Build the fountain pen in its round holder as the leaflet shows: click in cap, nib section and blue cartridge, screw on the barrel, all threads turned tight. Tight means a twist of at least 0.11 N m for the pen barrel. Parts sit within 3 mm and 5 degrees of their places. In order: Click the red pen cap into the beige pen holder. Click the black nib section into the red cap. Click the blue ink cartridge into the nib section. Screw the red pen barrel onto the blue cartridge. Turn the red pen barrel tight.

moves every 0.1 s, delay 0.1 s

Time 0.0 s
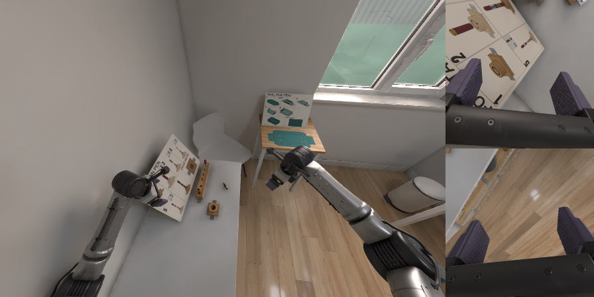C548 R560648336486598511571502570094e608612261 L431654324517594529552516416094e397649243 E507548

hold
R500498500 L500498500
R500491500e500491500 L500491500e500491500
R500482500e500482500 L500483500e500482500
R500475501e500476500 L500475501e500476500
R500473500e500475501 L500473500e500476502
R500474500e500476501 L500473500e500477502
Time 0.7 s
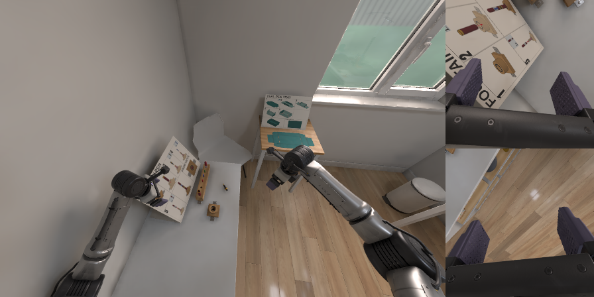C548 R561649337487598511572502569094e608614261 L431656326518594528551516416094e396651246 E507548

R500476500e500477500 L500476500e500478501
R500478500e500478500 L500478500e500478500
R500478500e500478500 L500479500e500478500
R500481500e500480500 L500481500e500479499
R500487500e499483499 L500487500e500481497
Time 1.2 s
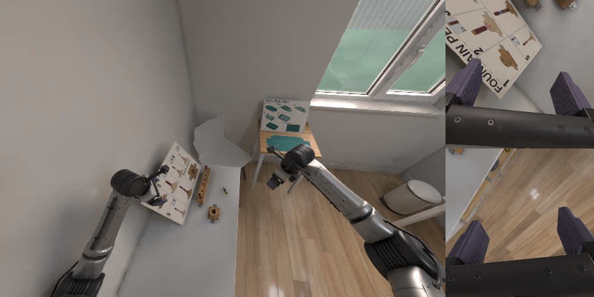C548 R558646338486598511570502571094e608611264 L429653323517594529554516417094e397648243 E507548

hold
hold
hold
hold
hold
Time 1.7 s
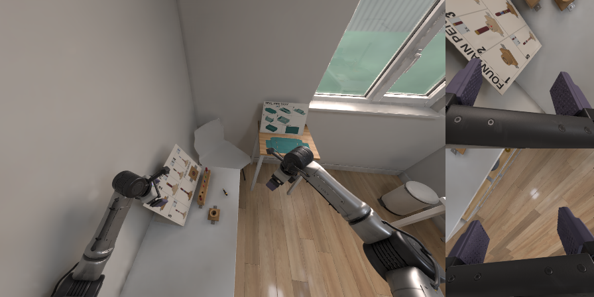C548 R560649336486598511571502570094e607613261 L430656324517594529552516416094e396650244 E507548

B500500499
B503500494
B507500484
B511500473
B515500462
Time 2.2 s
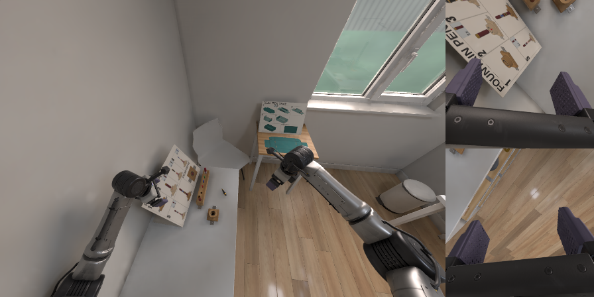C548 R561649336487598511572502569094e608613261 L431656325518594528551516416094e397650245 E507548

B520501453
B524502445
B528503437
B531504430
B534506424
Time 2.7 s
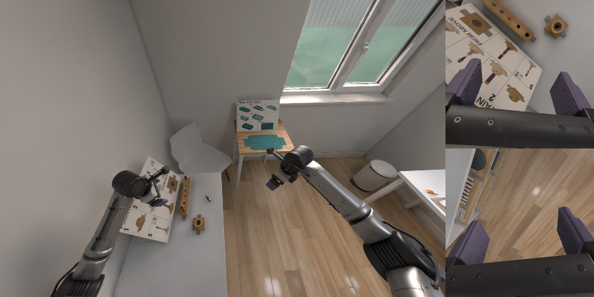C548 R562647335487598511573502568094e607611259 L432654327518594528550516415094e396648247 E507548

B535509420
B536512417
B537514416
B536515415
B535518415
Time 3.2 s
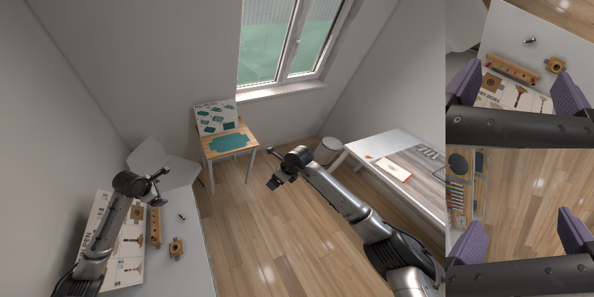C548 R563646337487598512574502567094e608611261 L433653330518594528549516414094e397647250 E507548

B532519418
B529520423
B526520428
B522519433
B519518440
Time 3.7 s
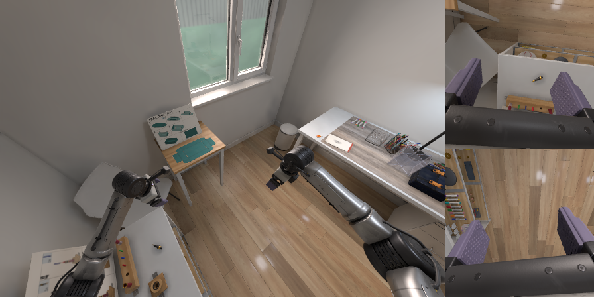C548 R562650334487598511573502568094e607614258 L432657326518594528550516415094e396651246 E507548

B515516448
B512514458
B508511468
L500500499 B505507478
B503503488
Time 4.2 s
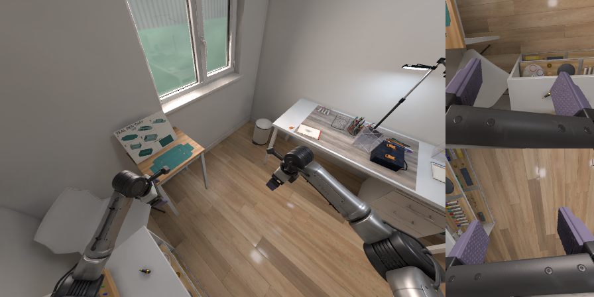C547 R561645335486598511572502569094e608610259 L431652324518594528551516416094e397646243 E507548

hold
hold
hold
E509503
E533511
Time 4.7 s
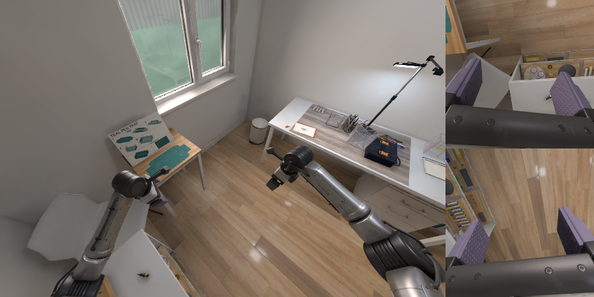C547 R560645335486598511571502570094e608610260 L430652323517594529552516416094e397646242 E507548

E567522
E601533
E627541
E638544
E635543
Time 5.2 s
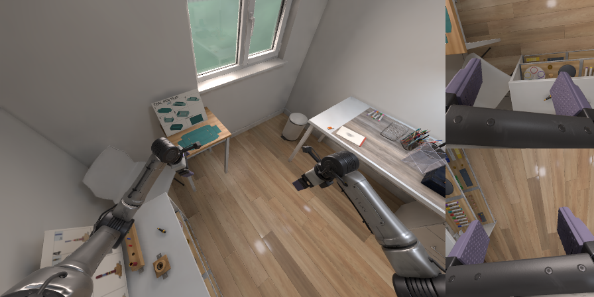C553 R586645316490598514588502547094e610609231 L458652341525594523526516405094e403646273 E527554

E615537
E583527
hold
hold
hold
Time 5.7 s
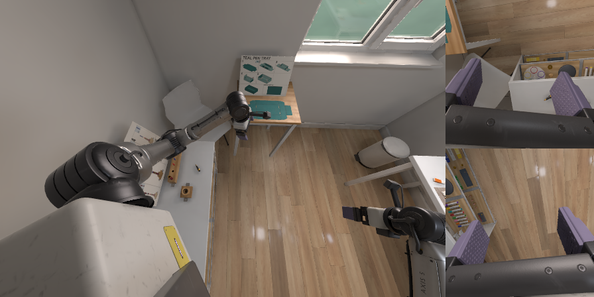C564 R620643257500598517599502489094e592608173 L529650349533594505468516407094e445645324 E559565

hold
hold
hold
hold
L495502498500505500500
L489505496499511500500
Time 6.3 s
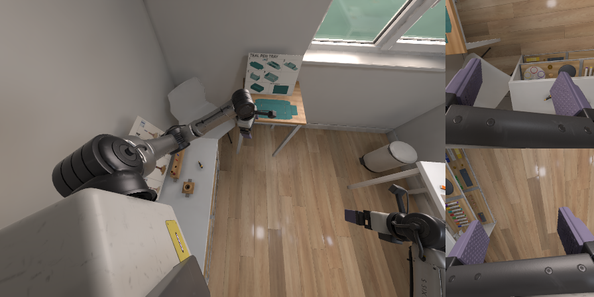C566 R626647246501598517599502485094e594611164 L539654343533594503464516408094e454648322 E560565

L477510492499520500500
L469514489499528500500
L461517487499534501500
L459517486498537501497
L458518486498538501500
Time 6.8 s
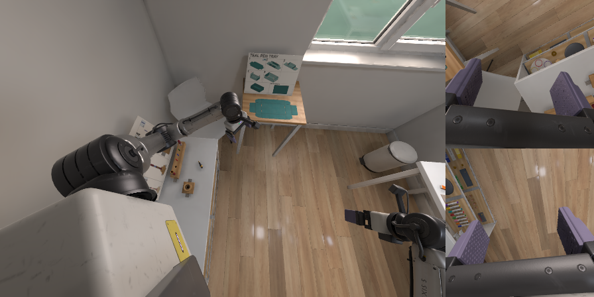C566 R626647246501598517599502485094e594611164 L524660338530594487427514433094e439646323 E560565

L458518486498538501495
L457518486498538502500
L457518486499538502500
L457518487499538502500
L457518487499538502497
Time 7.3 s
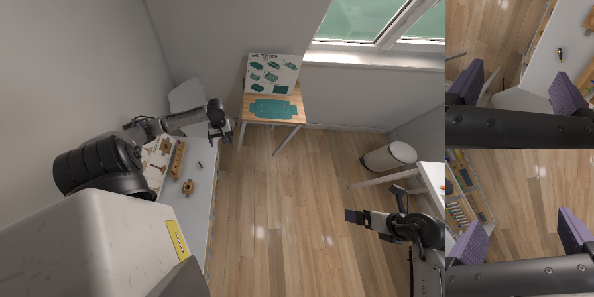C566 R626647246501598517599502485094e594611163 L502670330512594469401511494089e419638326 E560565

L457518488499538502500
L456518488500538502500
L456518489500538502500
L456517489500538502496
L457517489500538502500
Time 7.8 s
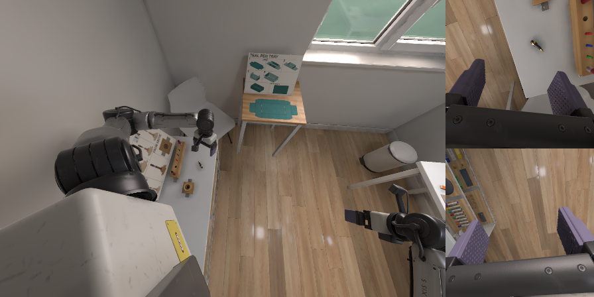C566 R626647246501598517599502485094e594611164 L480679324487594469419508557082e406626330 E560565

L457518490501538502500
L458518490501538501500
L458518490501538501496
L458518491501538501500
L458518491502538501500
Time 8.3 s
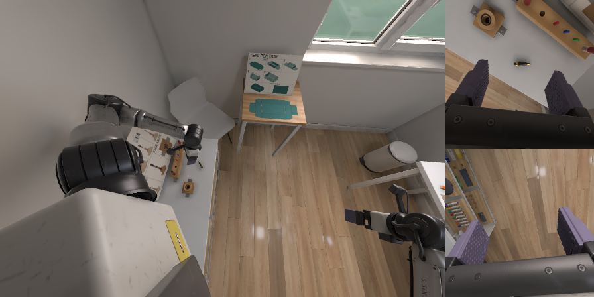C566 R626647246501598517599502485094e594611164 L458688319469594486473505596078e398613334 E560565

L459517491502538501500
L460517491502537501496
L460517491502537501500
L461517491502537500500
L463517491501536500500
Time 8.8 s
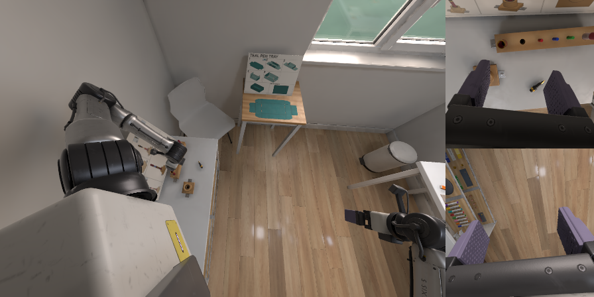C566 R626647246501598517599502485094e594611164 L437697314467594512539502592074e394604335 E560565

L466516492501533500500
L475512494501525499500
L484507496501516499497
L493503499501507500497
L498501499500502500497
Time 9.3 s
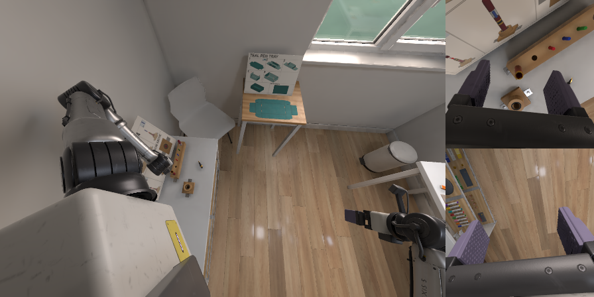C566 R626647247501598517599502485094e594611164 L423704311477593527576500565074e391601334 E560565

L500500499500500500497
hold
L500500500
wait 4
L501500501
hold
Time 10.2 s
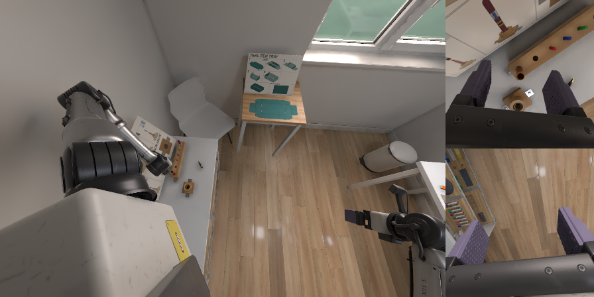C566 R626647246501598517599502485094e594611164 L423704311477593527576500565071e391601334 E560565

hold
hold
L501506499500500500494
L503513498
L506523497500500500493
L508529498500500500493
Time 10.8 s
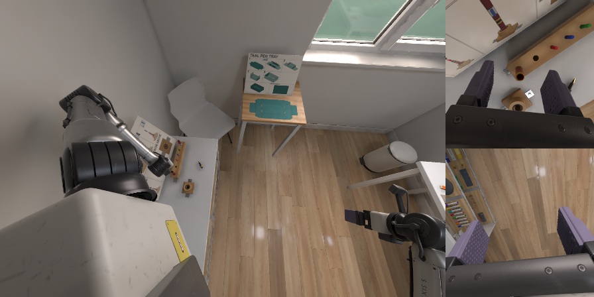C566 R626647246501598517599502485094e594611164 L424707310477593527576500565064e390604332 E560565

L509534497
L508534497500500500493
L505529498e500525481
L502522499500500500493
L500515500
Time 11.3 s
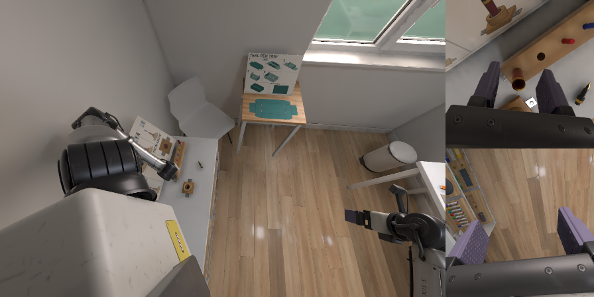C566 R626647246501598517599502485094e594611164 L428723309477593527576500565047e390618322 E560565

L500509501500500500494
L500504500
L500501500
hold
L500500501500500500493
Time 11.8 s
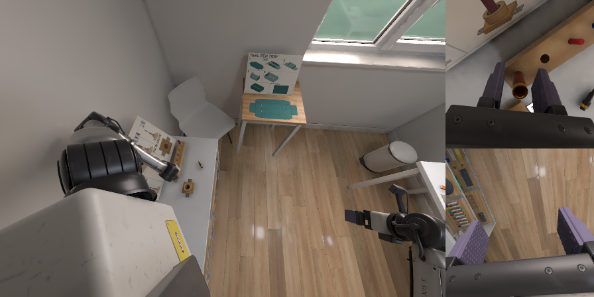C566 R626647246501598517599502485094e594611164 L428727309476593527576500565038e390622320 E560565

hold
L500500500500500500493
hold
L500500500500500500493
hold
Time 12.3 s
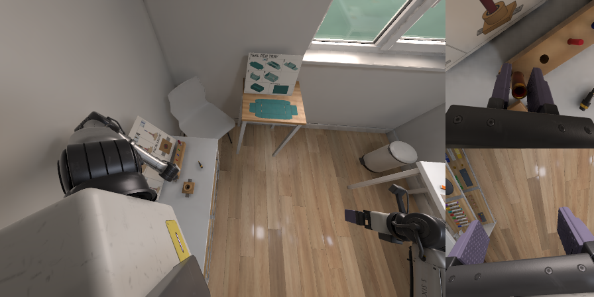C566 R626647246501598517599502485094e594611164 L428727309476593527576500565020e390622320 E560565

L500500500500500500493
hold
L500500500500500500493
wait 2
L500495500
L500488500
L500482500
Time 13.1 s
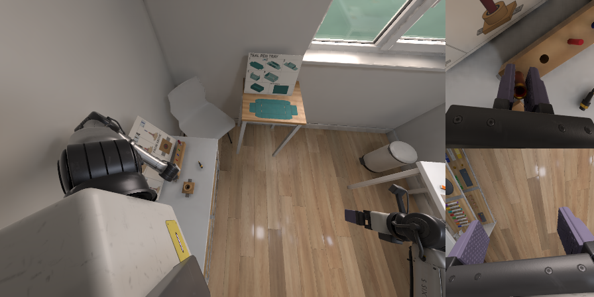C566 R626647246501598517599502485094e594611164 L428726309476593527576500565016e390621320 E560565

L502481498
L511483491500505500500
L522488481500512500500
L533497473500519500500
L538506469500524500500
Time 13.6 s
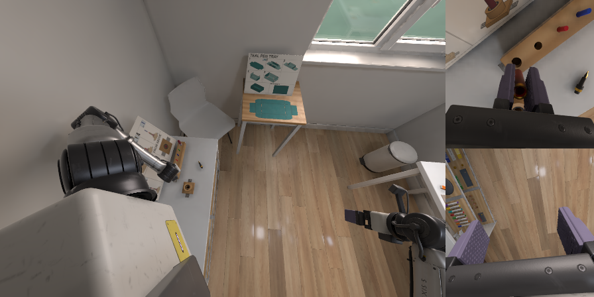C566 R626647247501598517599502485094e594611163 L432718306479593529581500559016e390619322 E560565

L538512470500526499500
L534512473500524499500
L524509480500517500500
L516506487500511500500
L507503494
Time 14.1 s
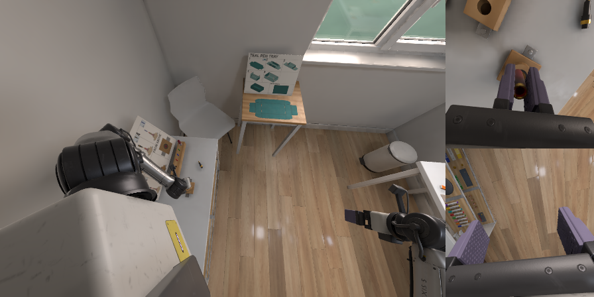C566 R626647246501598517599502485094e594611164 L449722292492593535597500523016e397634314 E560565

hold
L499500500500500500500
hold
L500500500
hold
L500501500
L499504501
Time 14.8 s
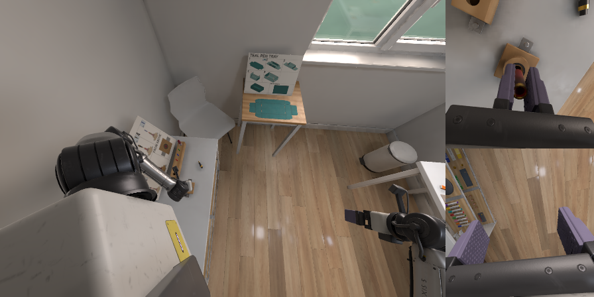C566 R626647246501598517599502485094e594611164 L451723290493593535598500519016e398635313 E560565

L499507501
L500510500
L500512499
L500514500
L500513500
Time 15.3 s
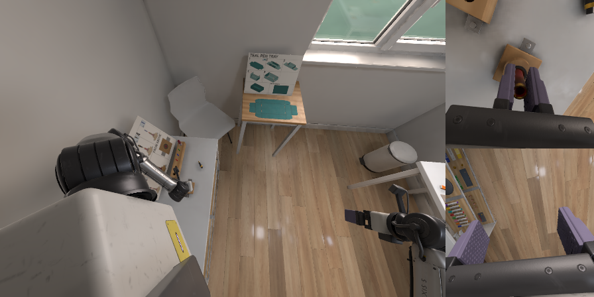C566 R626647246501598517599502485094e594611164 L451728290493593535598500519016e399637311 E560565

L500510500
L500508500
L500508500
L500510500
L500512500
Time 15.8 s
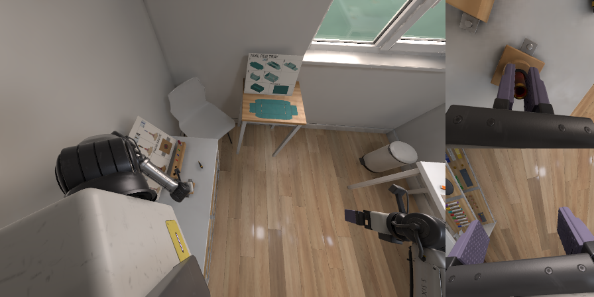C565 R621643252501598518599502485094e589607169 L446728296493593535598500519016e395635315 E560565

L499513501
L499514501
L499515501
hold
hold
hold
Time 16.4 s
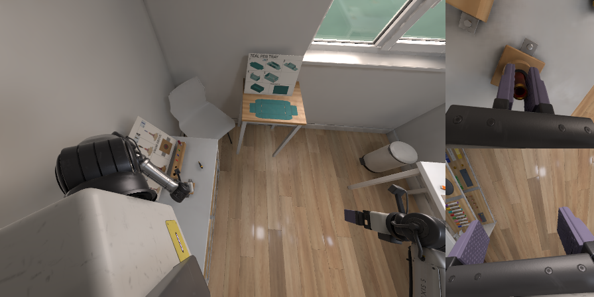C565 R621644252501598517599502485094e589608169 L446729296493593535598500518016e395636314 E560565

hold
L500506500
L500503500
L500500500
L500498500
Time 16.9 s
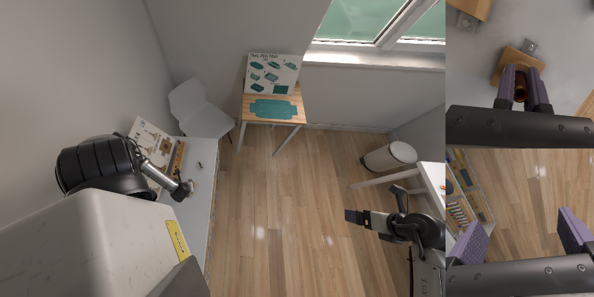C566 R626647246501598517599502485094e594611163 L451733290493593535598500519016e400639309 E560565

hold
hold
L500499500500500500521
hold
L500500500
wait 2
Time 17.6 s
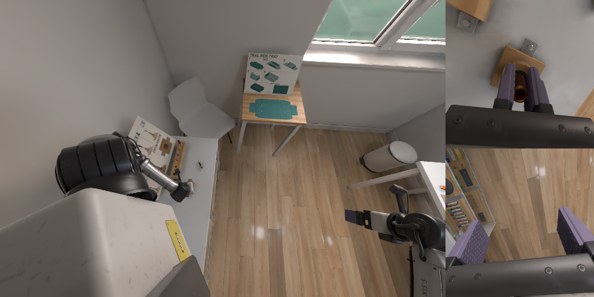C566 R626647246501598517599502485094e594611164 L451733291493593535598500519020e400639309 E560565

hold
hold
hold
L500492500
L500482500
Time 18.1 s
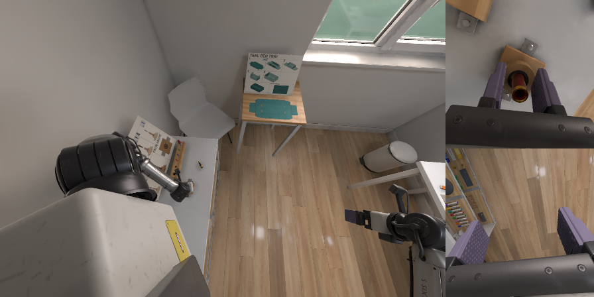C566 R626647246501598517599502485094e594611164 L451733290493593535598500519037e400639309 E560565

L502468505501499501500
L505460512504497502500
L513471528512493504500
L520490543519489507497
L526509551522486508500
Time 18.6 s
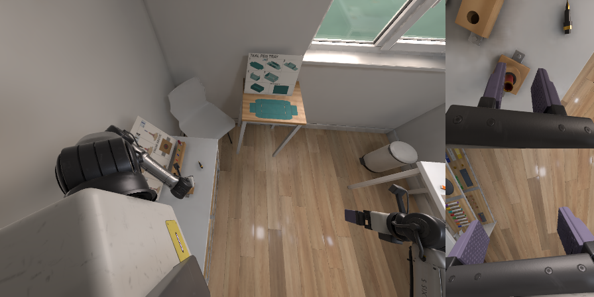C566 R626647247501598517599502485094e594611163 L454718298487589544597502525037e399635314 E560565

L525518551523486509500
L523522548523486509500
L521521543521487508500
L517516532516490506500
L510510521510494504500
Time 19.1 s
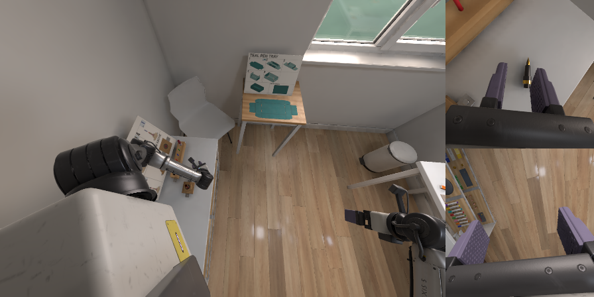C566 R626647246501598517599502485094e594611164 L466727322462563567587502548034e417650308 E560565

L505505510505497502500
hold
hold
hold
hold
hold
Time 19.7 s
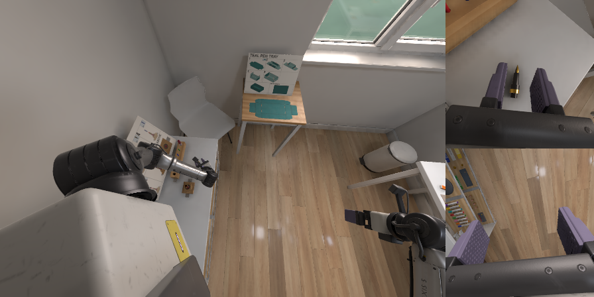C566 R626647246501598517599502485094e594611164 L468729326457558570585501552034e424653307 E560565

L499507500
L499515500501500499500
L500521499501499499500
L500522499
L500518499
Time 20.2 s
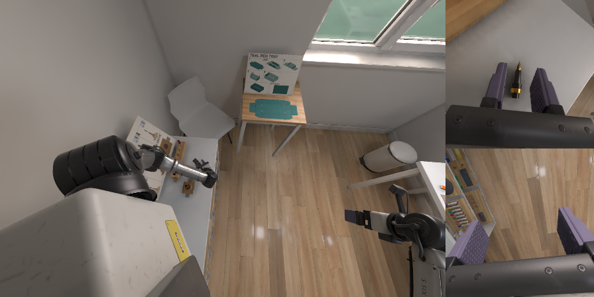C566 R626647246501598517599502485094e594611164 L467735326457557570585500553034e426655304 E560565

L500511500
L501505500
hold
hold
L499500500500500500466
hold
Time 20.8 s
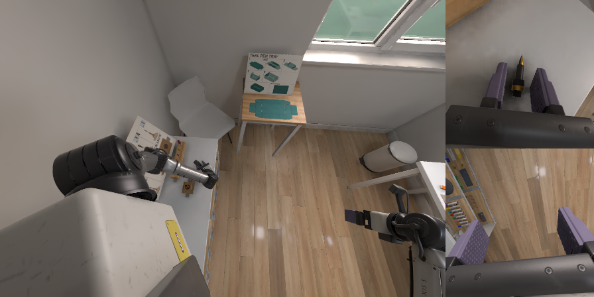C566 R626647246501598517599502485094e594611164 L468739326457557570585499553034e429656302 E560565

hold
hold
hold
hold
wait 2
L500494500
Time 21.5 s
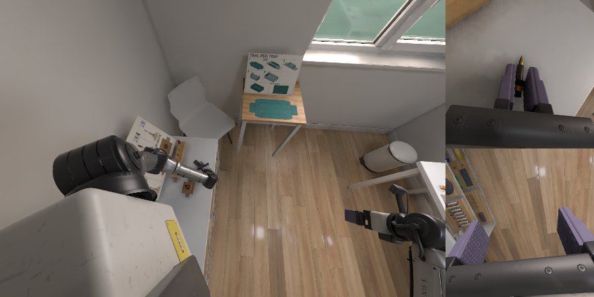C566 R626647246501598517599502485094e594611164 L467739326457557570585499553015e429656302 E560565

L499487499499500500500
L495481493496500498500
L490479485490500495500
L485482478480501489500
L485485475471502484500
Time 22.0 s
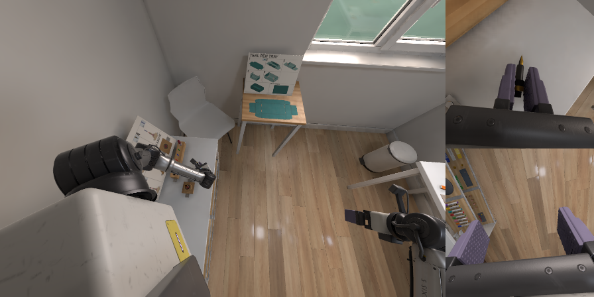C566 R626647246501598517599502485094e594611164 L465732322460566564585500552015e421653305 E560565

L485487473466503482500
L486486470464503481500
L486486469464502481500
L487485469464502480500
L487485469463502480500
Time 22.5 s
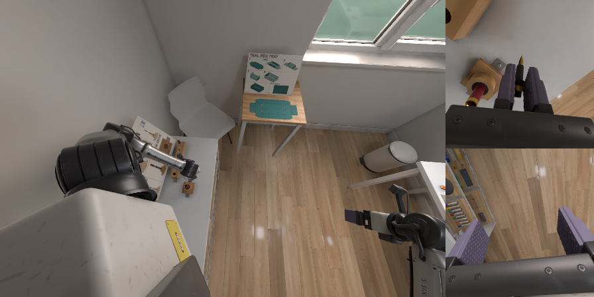C566 R626647246501598517599502485094e594611164 L457724307490599514588502548015e400634317 E560565

L486484470464503481500
L488485475469502484500
L491487480475501487500
L493489484479501489500e512479523
L494491488484500491500e512485518
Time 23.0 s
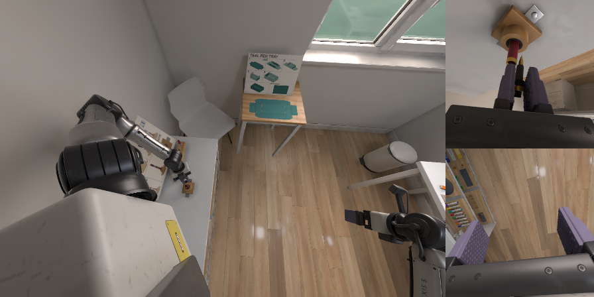C566 R626647246501598517599502485094e594611163 L452717293517591461590501543015e395613331 E560565

L495494492488500493500
L497497495493500496500
L499499499497500498500
hold
hold
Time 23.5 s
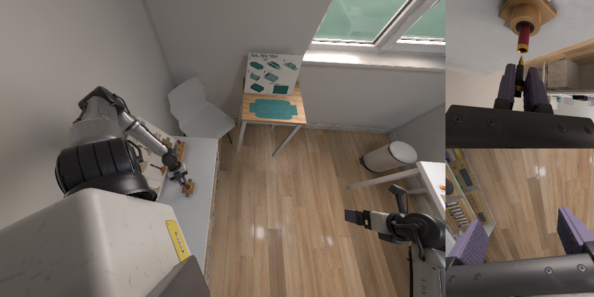C565 R621643252501598517599502485094e589608169 L445711296525582448590500543015e394605342 E560565

L500504499
L500508499
L500513499500500501500
L500517500
L501519500
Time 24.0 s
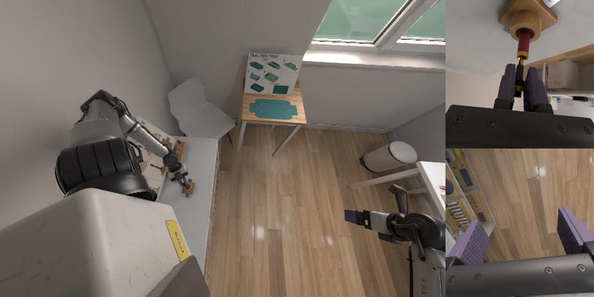C565 R621643252501598517599502485094e589607169 L445714296524582448590500543015e394607340 E560565

L500518500
L500515501
L500512501
L500510500501500500500
L499509500502500501500
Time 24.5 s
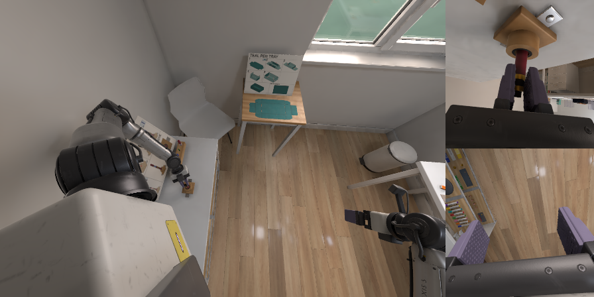C565 R621643252501598517599502485094e589607169 L445722296524582448590500543015e394615336 E560565

L499511500
L499512499503500502500
L499513499
L499514499
hold
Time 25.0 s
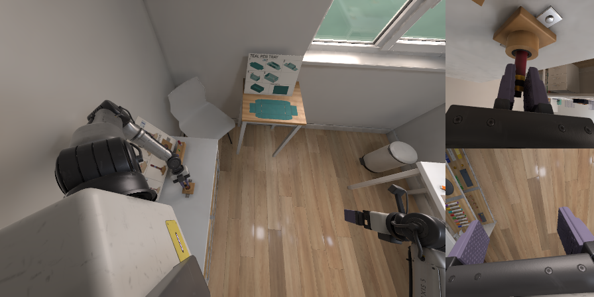C565 R621644252501598518599502485094e589608169 L446722295524582448590500543015e395615336 E560565

hold
hold
L499509499502500501500
L499505500501499500500
L499502500500499500500
L499499500
